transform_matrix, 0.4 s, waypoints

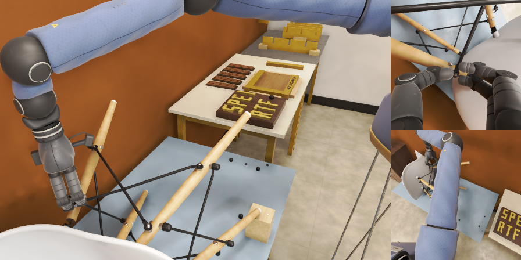R 945 -48 355, -14 7 -99, -32 94 11, 8, tips 0 -16 159, 15 14 160, -15 15 160. Base. Camera 686 528 889, -5 -86 -51, -100 6 0
matrix: -0.939 -0.317 -0.136 0.945 -0.329 0.942 0.073 -0.048 0.105 0.114 -0.988 0.355; gripper: 0.008; thumb: 0.000 -0.016 0.159; index: 0.015 0.014 0.160; middle: -0.015 0.015 0.160
base: 0.000 0.000 0.000

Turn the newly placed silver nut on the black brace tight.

matrix: -0.419 -0.897 -0.139 0.950 -0.902 0.429 -0.046 -0.051 0.101 0.106 -0.989 0.356; thumb: 0.000 -0.017 0.159; index: 0.015 0.014 0.159; middle: -0.015 0.015 0.161
